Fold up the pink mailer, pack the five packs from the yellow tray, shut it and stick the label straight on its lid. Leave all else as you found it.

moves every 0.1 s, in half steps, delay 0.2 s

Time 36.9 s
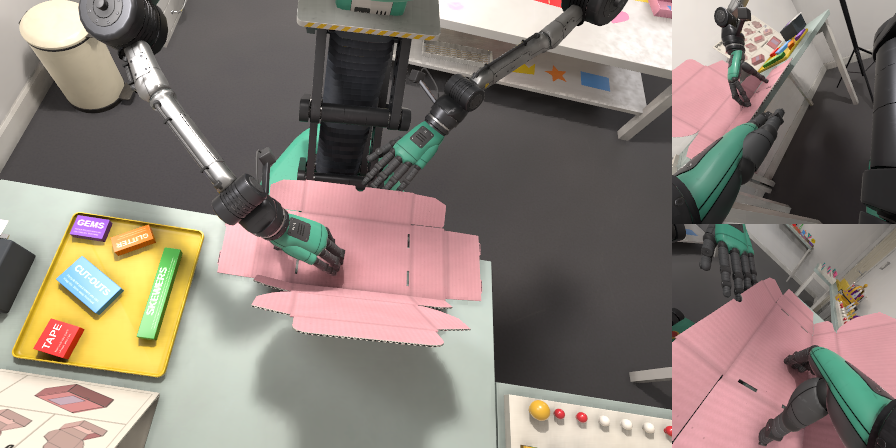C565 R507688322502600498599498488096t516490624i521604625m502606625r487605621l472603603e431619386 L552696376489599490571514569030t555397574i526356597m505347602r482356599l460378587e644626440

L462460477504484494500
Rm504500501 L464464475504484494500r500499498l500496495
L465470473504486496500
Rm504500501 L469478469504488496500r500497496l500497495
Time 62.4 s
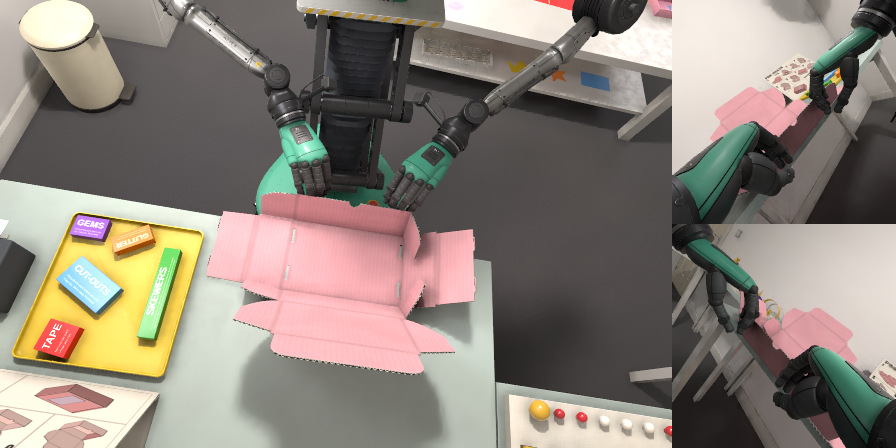C565 R512684354522587455538450422005t515537624i521557625m504557625r487557622l472559609e423624436 L549684350466586463558550564005t515463624i521443625m504443625r488442622l472440609e643621427

R503500460 L505500460
R505498460 L505498460
R505498462 L503498462
R503498468 L503498468
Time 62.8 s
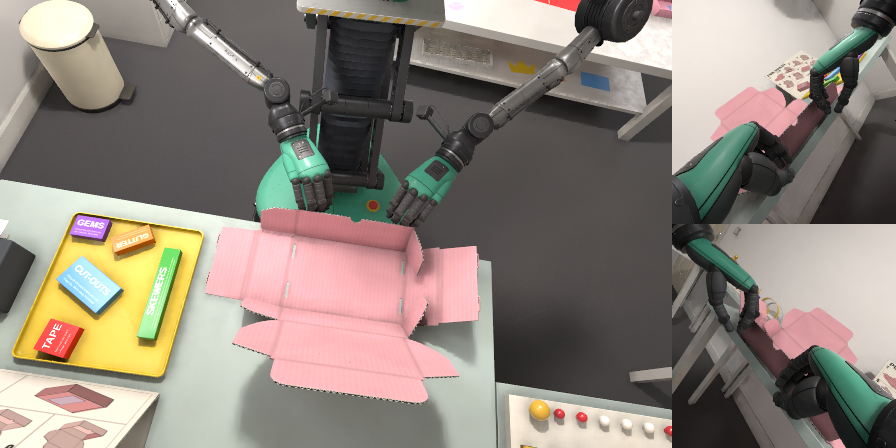C565 R513684346522587455539450422005t515537624i521557625m504557625r487557622l472559609e425627432 L550684341466587463558550564005t515463624i521443625m504443625r488442622l472440609e643621421

R504496494 L504496494e500500500
R504490522 L504492520e506496520
R505480536 L505480536e516484524
R505466532 L505466534e522474514
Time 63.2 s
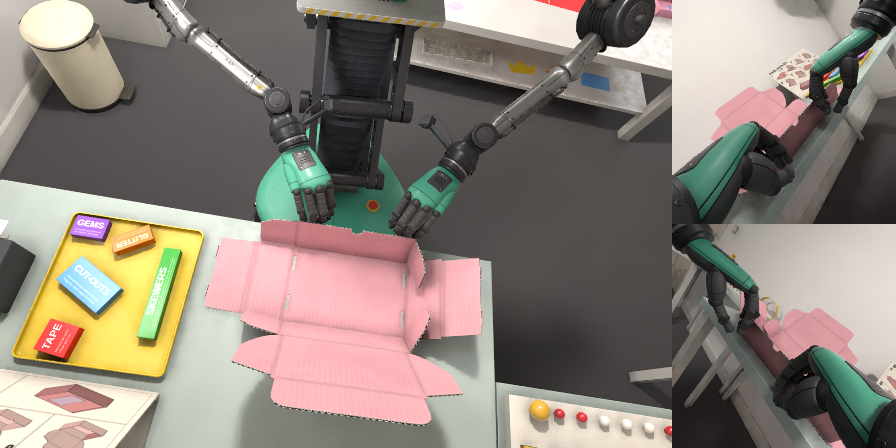C565 R514684341522587455539450422005t515537624i521557625m504557625r487557622l472559609e427628428 L551684338466587463558550565005t515463624i521443625m504443625r488442622l472440609e642620417

R504450520 L502450520e526462498
R502440508 L500440508500502500500e528456485
R500442500 L500442500
R500458502 L500456502
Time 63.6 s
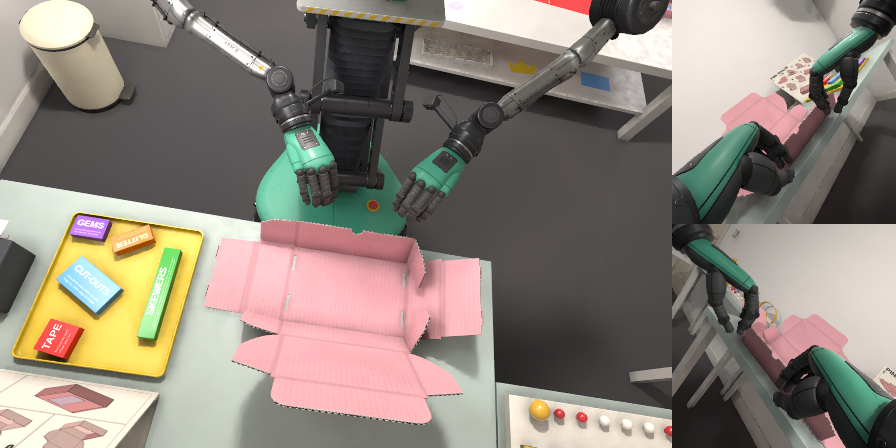C565 R515675347522587455538450422005t515537624i521557625m504557625r487557622l472559609e424625430 L552676343466586463558550564005t515463624i521443625m504443625r488442622l472440609e646615420

R502474502 L500474502500500500500
hold
R500498500
hold
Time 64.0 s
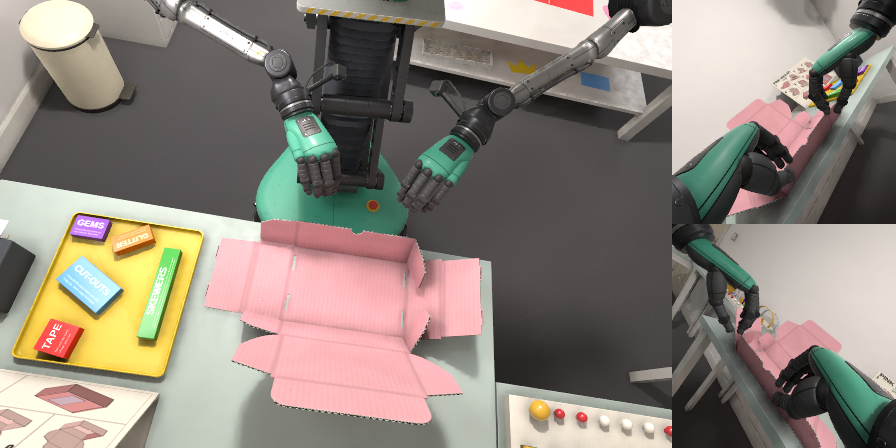C565 R515668347522587455539450422005t515537624i521557625m504557625r487557622l472559609e421622428 L552668343466587463558550564005t515463624i521443625m504443625r488442622l472440609e650609417

hold
B506500498
B516499496
B527499494
B533498493
